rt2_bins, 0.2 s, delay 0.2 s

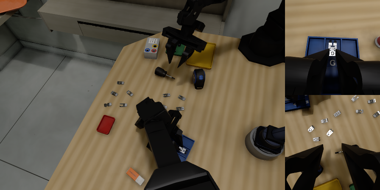R 362 -117 136, 9 39 -92, 98 -20 0, 34. L 244 129 20, -58 7 -81, 11 99 1, 11. Camera 228 331 645, 30 -45 -84, -89 -45 -7

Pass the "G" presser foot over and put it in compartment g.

0 128 128 128 128 128 128 124 128 128 128 128 128 128 155
